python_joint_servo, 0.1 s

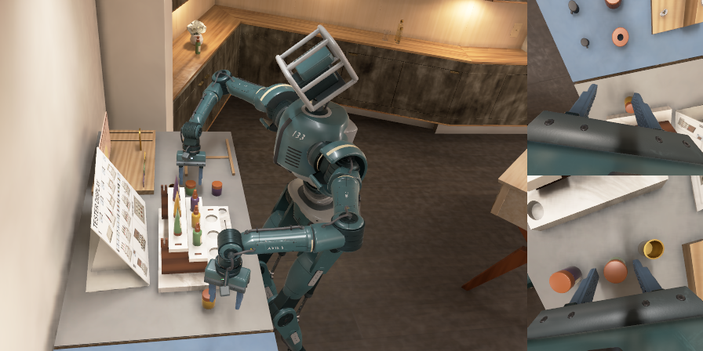R joints 78 72 -99 120 82 -61 -24, 378 -263 37, 8 23 -97, 95 -32 0, 62. L joints 103 63 -107 81 97 -85 68, 498 423 149, 0 0 -100, 77 -64 0, 62. Torso joints 438. Base. Camera 860 1216 1188, -39 -72 -58, -91 41 10
right.servo_j([1.367, 1.258, -1.731, 2.090, 1.433, -1.069, -0.412])
right.gripper.move(0.062)
left.servo_j([1.789, 1.093, -1.865, 1.422, 1.684, -1.488, 1.182])
left.gripper.move(0.062)
torso.move(0.438)
base.move(0.000, 0.000, 0.000)

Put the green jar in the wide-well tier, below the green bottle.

right.servo_j([1.327, 1.246, -1.747, 2.071, 1.391, -1.025, -0.387])
